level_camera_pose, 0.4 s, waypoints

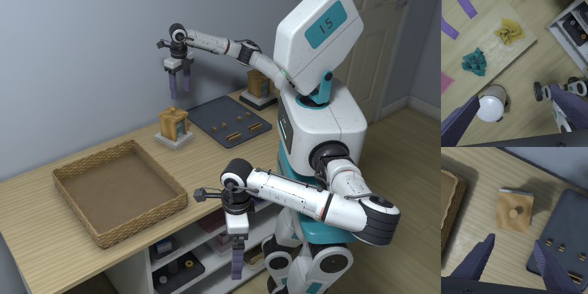R -150 942 1617, 0 100 0, 59 0 81, 70. L 48 904 748, 0 100 0, -8 0 100, 128. Base. Camera 1196, 1 60 80, 100 -2 0
R462736654500600500559500581070 L512726437500600500492500600128 B500500500

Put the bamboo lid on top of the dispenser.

R463736654500600500559500581070
